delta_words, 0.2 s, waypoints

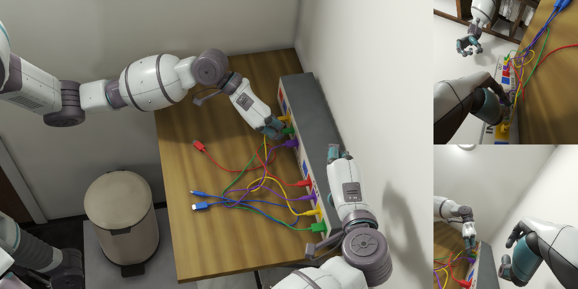R 246 980 632, 3 73 69, -4 -68 73, 8, tips 24 38 133, 26 79 135, 9 55 93. L 158 1148 883, 66 74 11, -41 24 88, 0, tips 22 -55 150, 31 -74 154, 8 -50 80. Base. Camera 1205, -1 81 59, 100 1 0

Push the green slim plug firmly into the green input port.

R right 1 down 1 tipaway 0 open 1t500500499i500501500m500499500 L right 7 down 2 away 2 tipaway 0t500487494i499512496m500500500 B500500500
